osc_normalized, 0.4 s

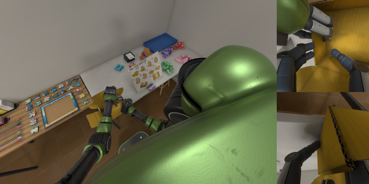R 483 -152 24, 49 16 -86, -24 97 5, 5, tips 0 -12 145, 12 13 145, -12 7 143. L 504 -121 87, -1 -43 -90, 15 89 -43, 36, tips 0 27 145, 12 -26 146, -12 -26 147. Base. Camera 86 -41 925, 41 -30 -86, -59 -80 0

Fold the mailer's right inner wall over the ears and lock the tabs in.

[0.000, 0.000, 0.000, 0.000, 0.000, 0.000, 1.00, 0.000, 0.000, 0.000, 0.000, 0.000, 0.000, 0.000, 0.000, 0.000, 0.000, -0.004, -0.027, 0.000, 0.000, 0.000, 0.43, 0.000, 0.000, 0.000, 0.000, 0.000, 0.000, 0.000, 0.000, 0.000, 0.000, 0.000, 0.000]
